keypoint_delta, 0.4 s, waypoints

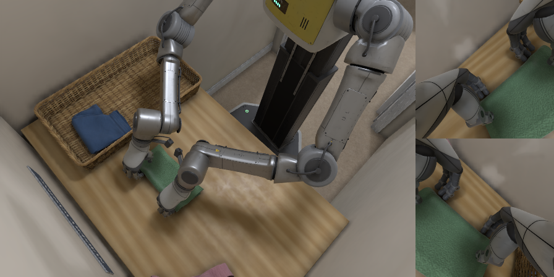R -168 1055 423, 13 98 16, -62 21 -76, 41, tips 14 22 134, 25 79 135, 7 79 135, -12 79 131. L -55 1055 306, 16 98 13, 78 -21 59, 41, tips 14 -22 134, 25 -79 135, 7 -79 135, -11 -80 131. Base. Camera 1089, 5 89 46, 100 -6 0

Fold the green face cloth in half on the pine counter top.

R497487496488506488493498494t500499500i500500500m500500500r500500500 L497487496494505496486500490t500501500i500499500m500499500r500500501 B500500500
